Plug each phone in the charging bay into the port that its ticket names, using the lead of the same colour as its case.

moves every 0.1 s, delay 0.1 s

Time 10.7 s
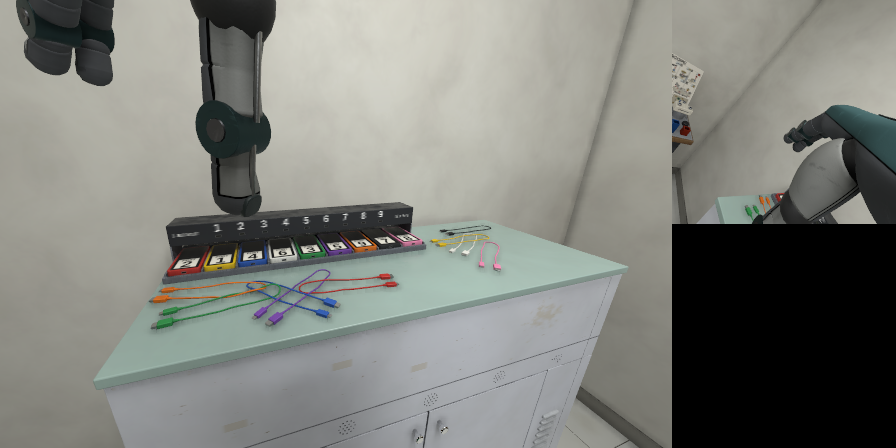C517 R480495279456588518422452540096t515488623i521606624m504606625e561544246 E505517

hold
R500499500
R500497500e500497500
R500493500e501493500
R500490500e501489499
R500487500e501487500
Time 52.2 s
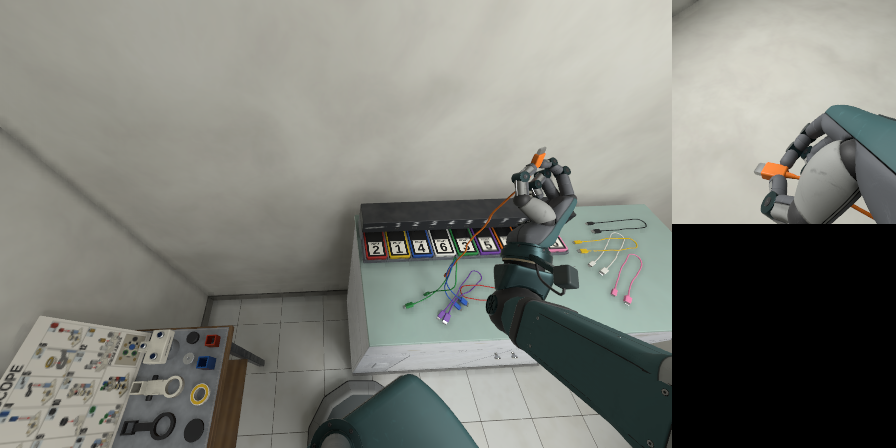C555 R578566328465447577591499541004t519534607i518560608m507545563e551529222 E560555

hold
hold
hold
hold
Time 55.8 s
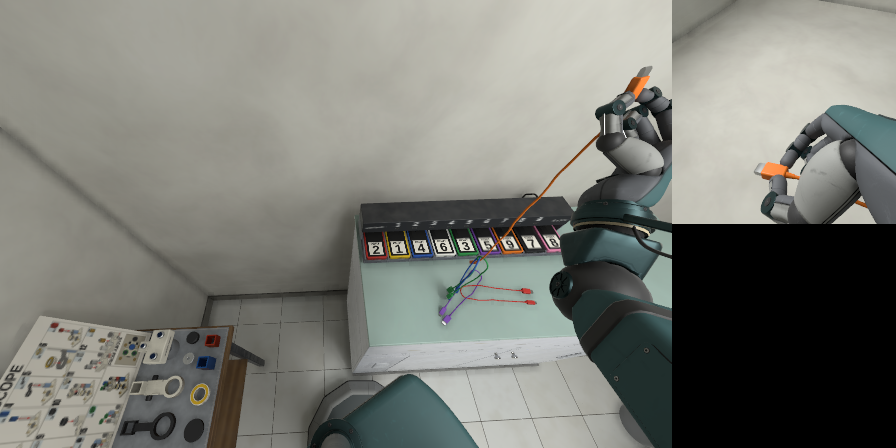C555 R583536323470447579593500536004t519534607i518560608m507545563e543529198 E560555

hold
hold
hold
hold
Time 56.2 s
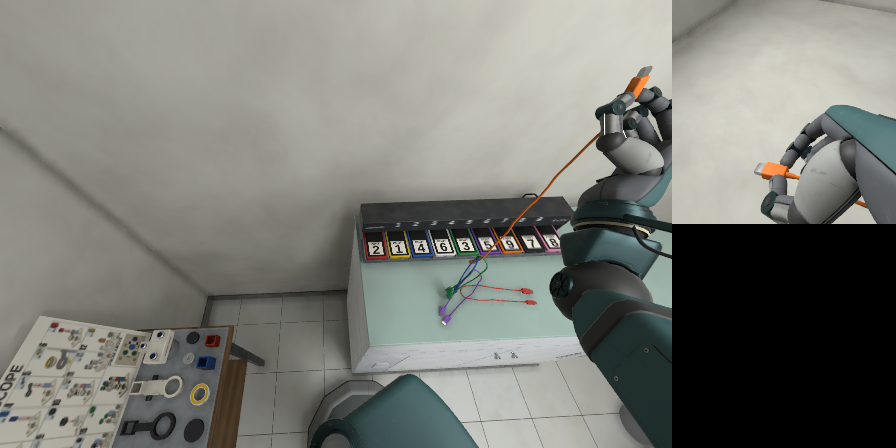C555 R583536323470447579593500536004t519534607i518560608m507545563e543529198 E560555

hold
hold
hold
hold
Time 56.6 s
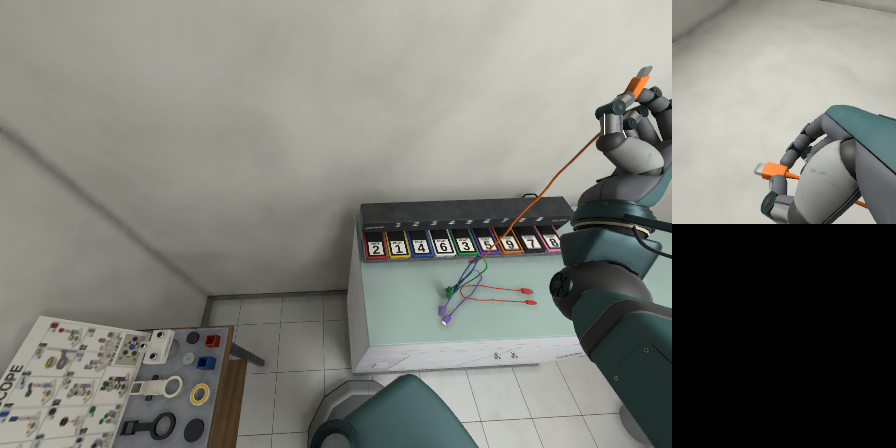C555 R583536323470447579593500536004t519534607i518560608m507545563e543529198 E560555

hold
hold
hold
hold
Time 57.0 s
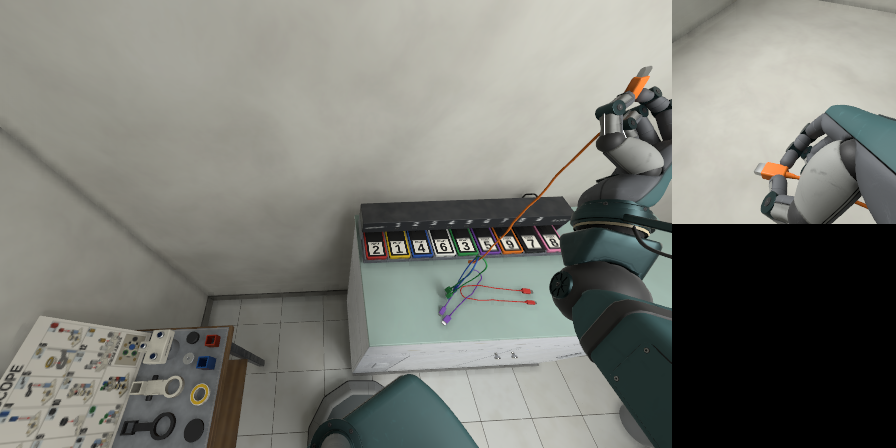C555 R583536323470447579593500536004t519534607i518560608m507545563e543529198 E560555

R498493505500499500500
R496485509500498500500
R495482511500498500500
R495483509500498500500
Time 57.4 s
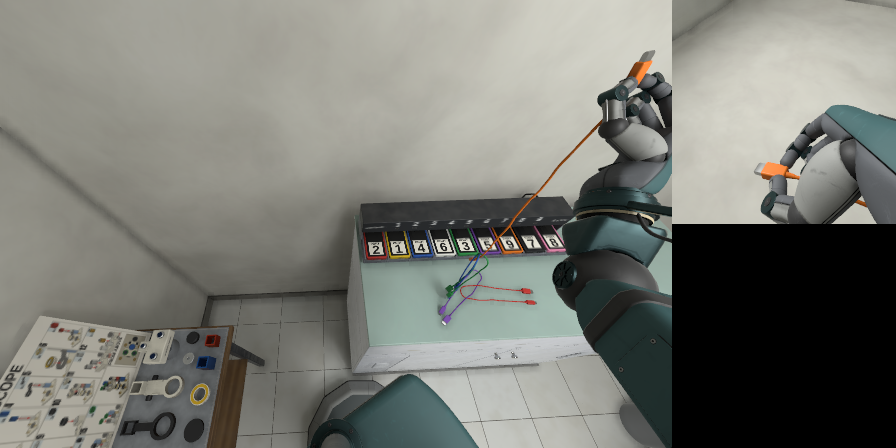C555 R582531326468447579593500538004t519534607i518560608m507545563e543529198 E560555

R496489505
hold
hold
R500500500
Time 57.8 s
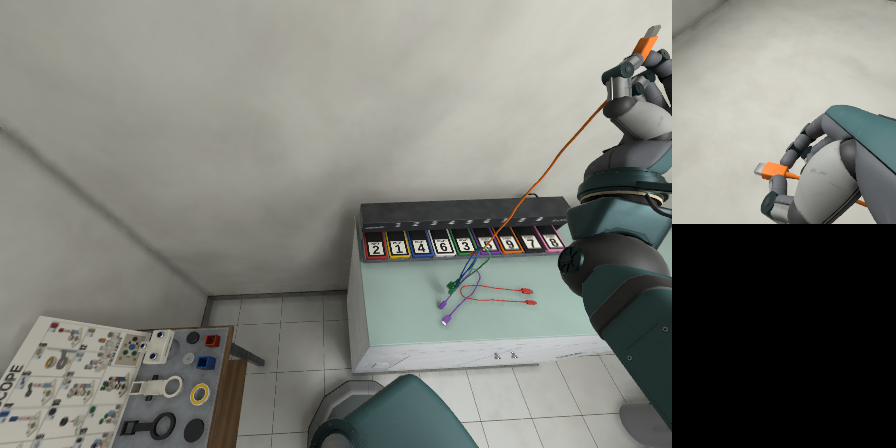C555 R581528328467447578592500539004t519534607i518560608m507545563e544529198 E560555

hold
B496500499
B484500499
B468500500
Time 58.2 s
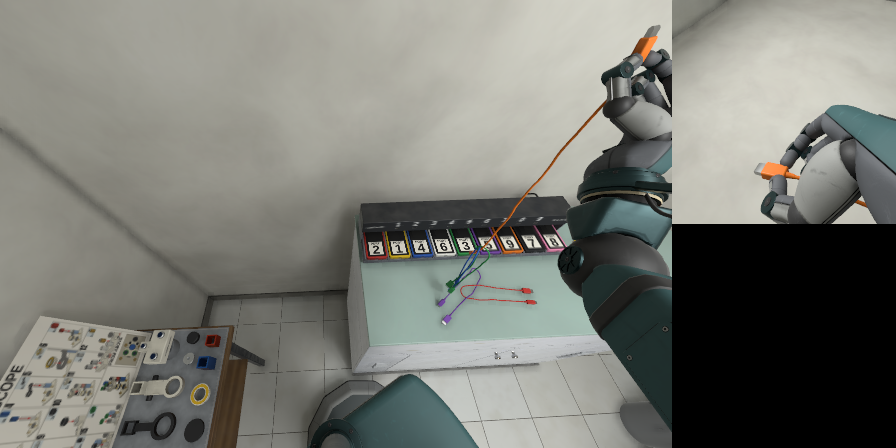C555 R580529328467447578592500539004t519534607i518560608m507545563e542529198 E560555

B455500501
B448500500
B448500500
B454500500
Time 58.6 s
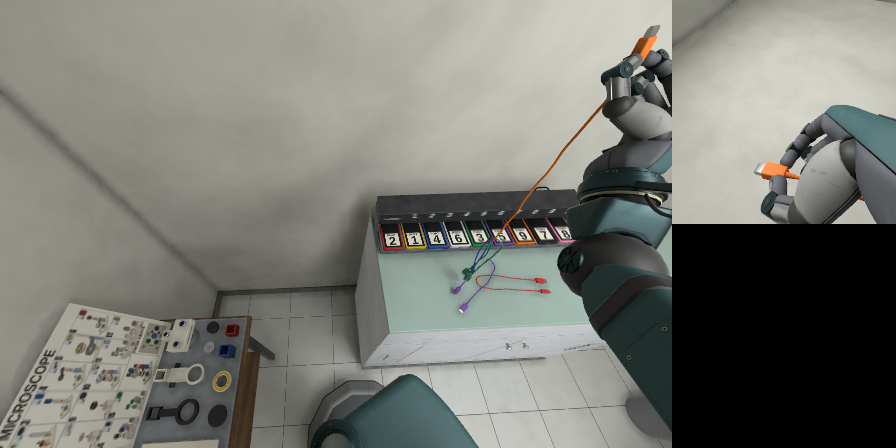C555 R581528328467447578592500539004t519534607i518560608m507545563e544529199 E560555

B466500500
B482500500
hold
hold
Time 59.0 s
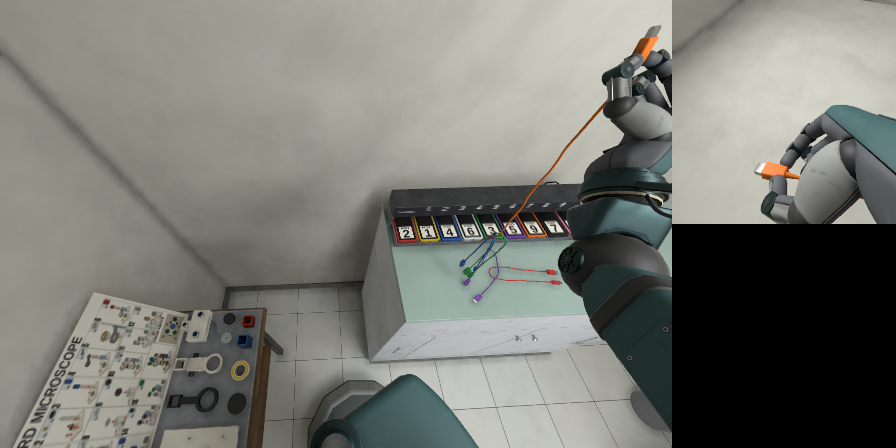C555 R581528328467447578592500539004t519534607i518560608m507545563e544529199 E560555

hold
hold
hold
hold
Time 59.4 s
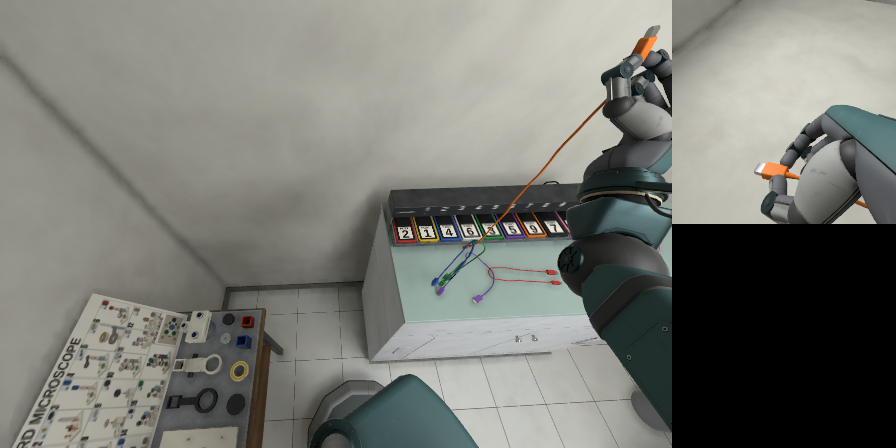C555 R581528328467447578592500539004t519534607i518560608m507545563e544529199 E560555

hold
hold
hold
hold
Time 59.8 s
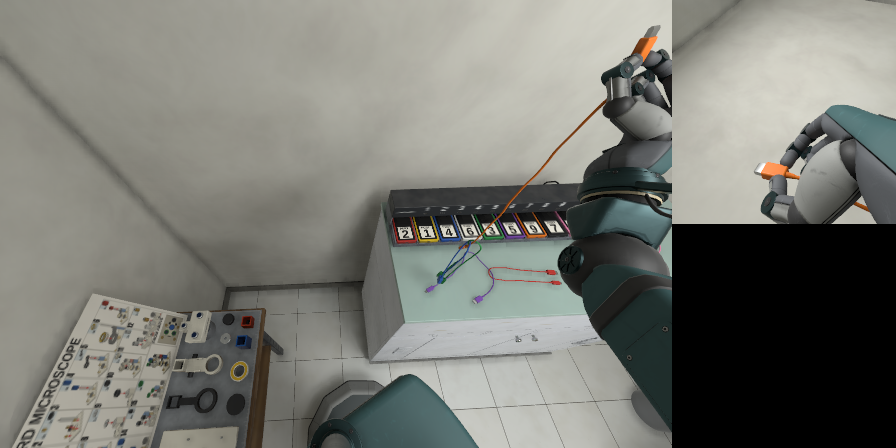C555 R581528328467447578592500539004t519534607i518560608m507545563e544529199 E560555

R501503500
R501507501
R501510501
R501511501
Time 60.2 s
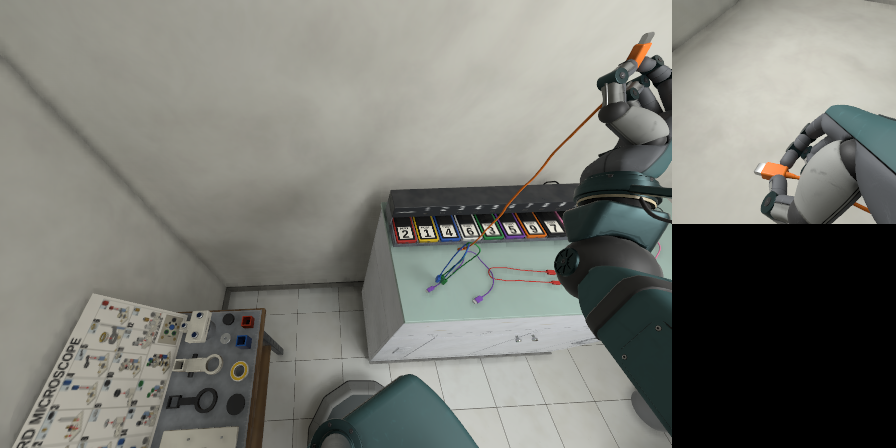C555 R581531328467447578592500539004t519534607i518560608m507545563e544529200 E560555

R502513502
R502514502
R504514504500501500500
R507513506
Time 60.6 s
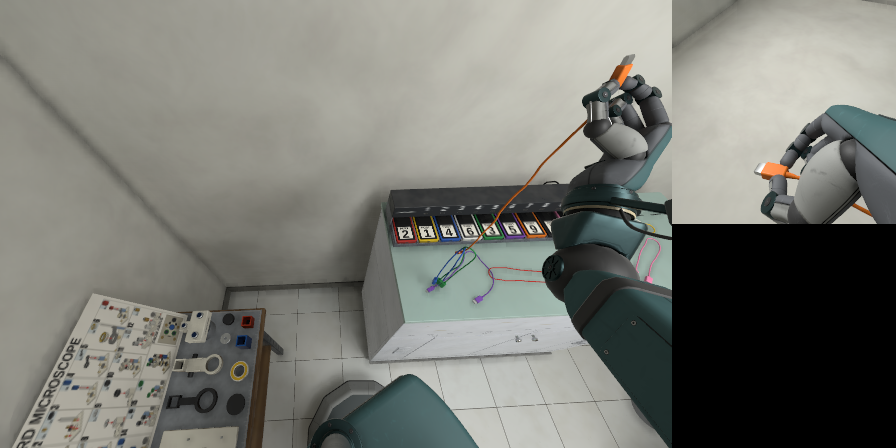C555 R582537329468447578592500538004t519534607i518560608m507545563e545529204 E560555

R509513508500501500500
R511512509500502500500
R512511509
R512512510500502500500
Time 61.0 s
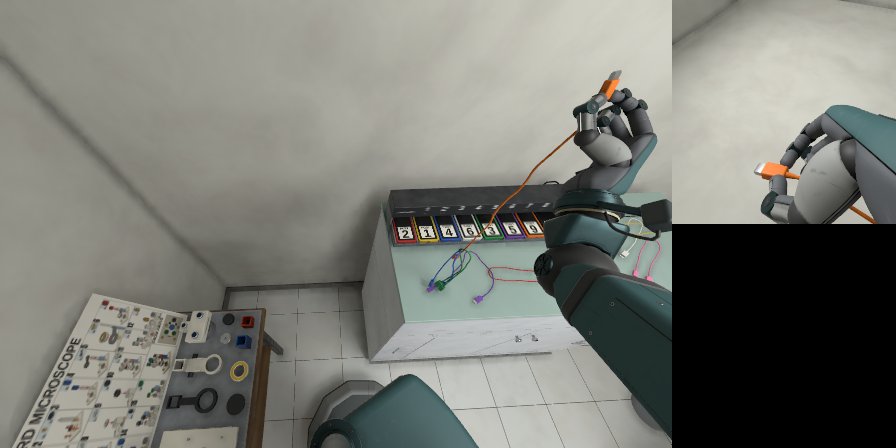C555 R586542333469447579593500536004t519534607i518560608m507545563e548528211 E560555

R513513510500502500500
R514513511500502500500
R514513511500502500500
R514514510500502500500
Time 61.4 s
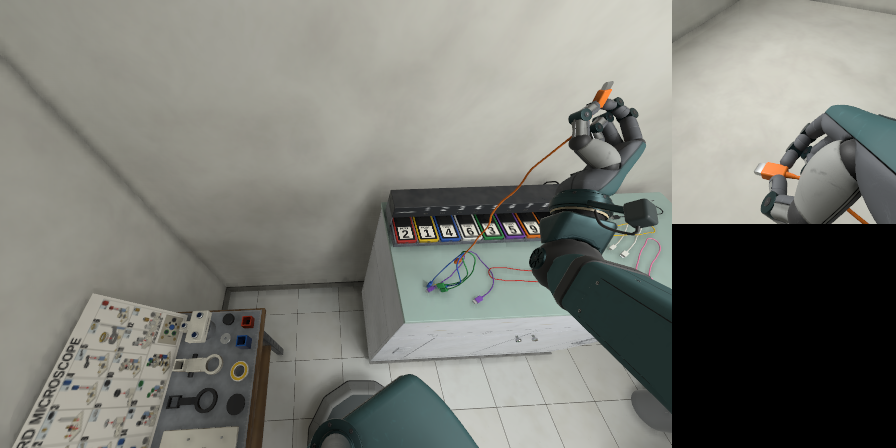C555 R592547337471447580594499534004t519534607i518560608m507545563e551529219 E560555

R515514511500502501500
R515515511500502501500
R515517512500502500500
R516517512500502500500
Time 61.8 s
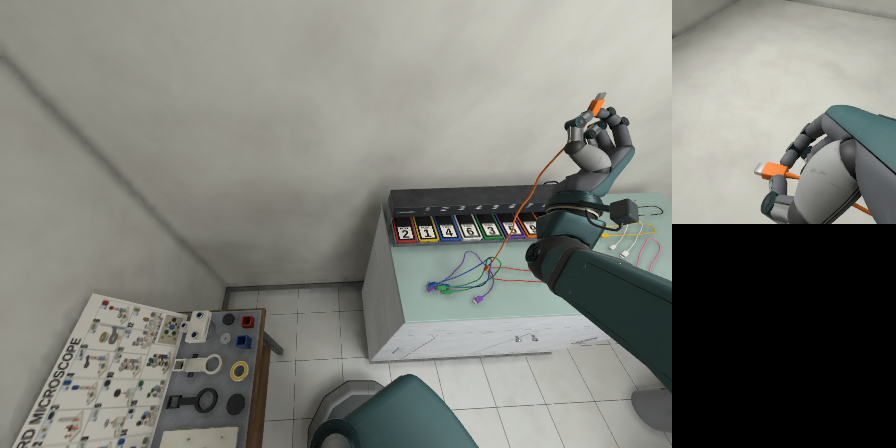C555 R598554342473447580595500531004t519534607i518560608m507545563e556531229 E560555

R517517512500502500500
R516517511500502500500
R516517511500502500500
R515516511
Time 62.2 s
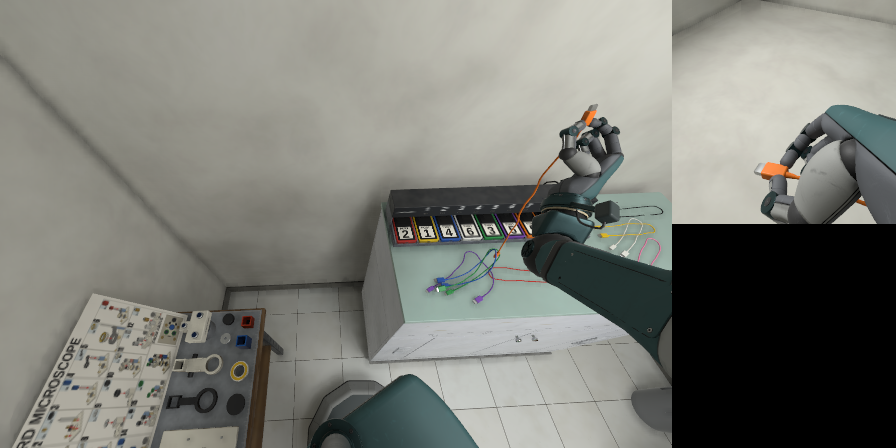C555 R604561348476447581596500528004t519534607i518560608m507545563e561534238 E560555

R513513509500502501500
R510510506
R505504503500501500500
R502501500
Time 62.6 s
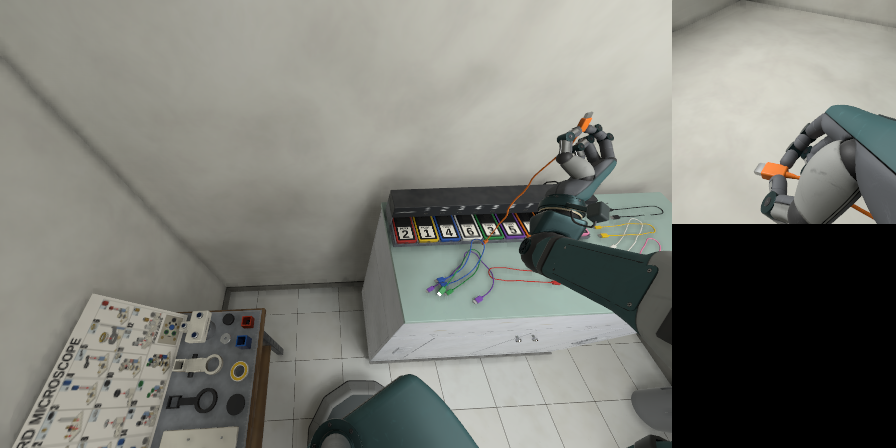C555 R608566351477447582596500527004t519534607i518560608m507545563e563537243 E560555

hold
hold
hold
hold
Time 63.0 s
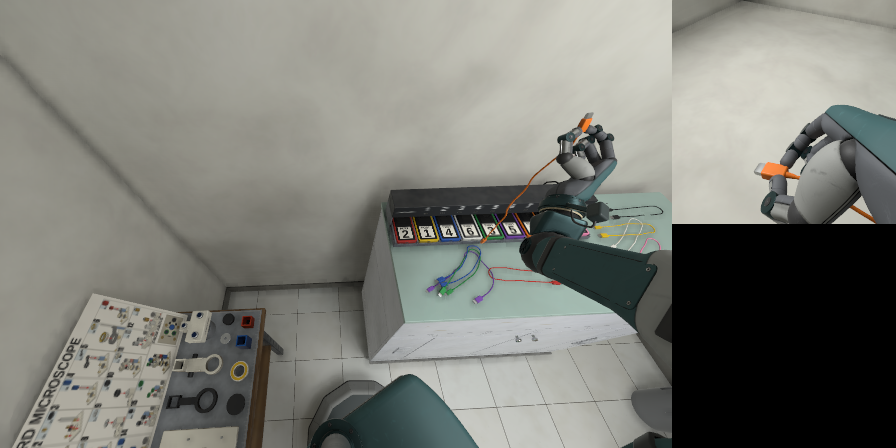C555 R609566351477447582596500527004t519534607i518560608m507545563e564537243 E560555

hold
hold
hold
hold
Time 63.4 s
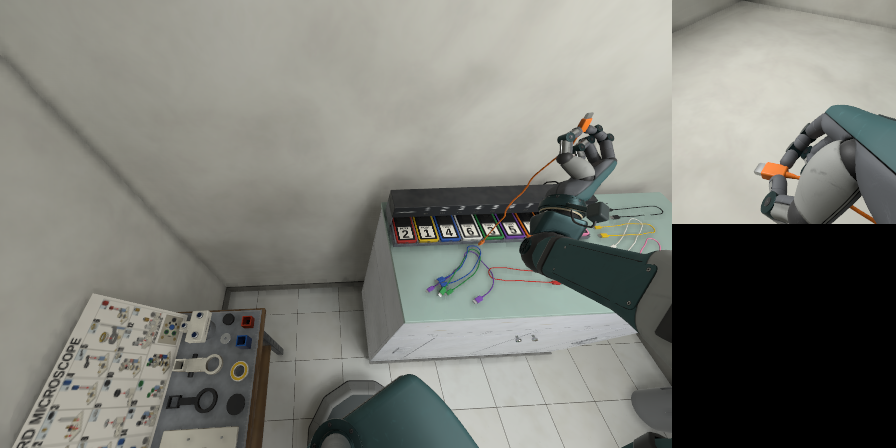C555 R609566351477447582596500527004t519534607i518560608m507545563e564537243 E560555

hold
hold
hold
hold
